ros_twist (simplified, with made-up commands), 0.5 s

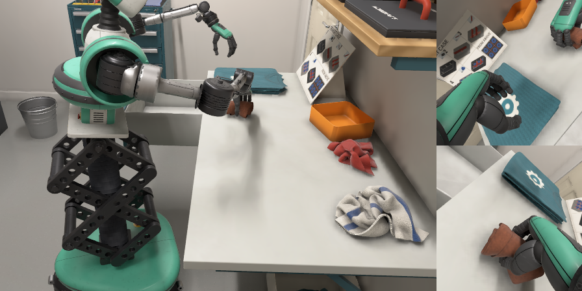R 540 108 815, -1 1 -100, 34 94 0, 19, tips 16 27 124, 21 58 126, 4 64 125, -13 56 122, -28 57 109. L 564 404 973, 0 0 -100, -79 61 0, 45, tips 15 -16 124, 21 -77 125, 4 -77 125, -12 -77 121, -28 -80 109. Base. Camera 30 -1280 1520, 25 82 -51, 96 -28 2

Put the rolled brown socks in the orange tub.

right_twist: {linear: {x: 0.004, y: 0.000, z: 0.117}, angular: {x: 0.00, y: 0.00, z: -0.03}}
right_gripper: {position: 0.015}
right_thumb: {thumb_x: 0.000, thumb_y: 0.000, thumb_z: 0.000}
right_index: {index_x: 0.000, index_y: 0.000, index_z: 0.000}
right_middle: {middle_x: 0.000, middle_y: 0.000, middle_z: 0.000}
right_ring: {ring_x: 0.000, ring_y: 0.000, ring_z: 0.000}
right_little: {little_x: 0.000, little_y: 0.000, little_z: 0.000}
left_twist: {linear: {x: 0.000, y: 0.000, z: 0.000}, angular: {x: 0.00, y: 0.00, z: 0.00}}
left_gripper: {position: 0.046}
left_thumb: {thumb_x: 0.000, thumb_y: 0.000, thumb_z: 0.000}
left_index: {index_x: 0.000, index_y: 0.000, index_z: 0.000}
left_middle: {middle_x: 0.000, middle_y: 0.000, middle_z: 0.000}
left_ring: {ring_x: 0.000, ring_y: 0.000, ring_z: 0.000}
left_little: {little_x: 0.000, little_y: 0.000, little_z: 0.000}
cmd_vel: {linear: {x: 0.000, y: 0.000}, angular: {z: 0.000}}
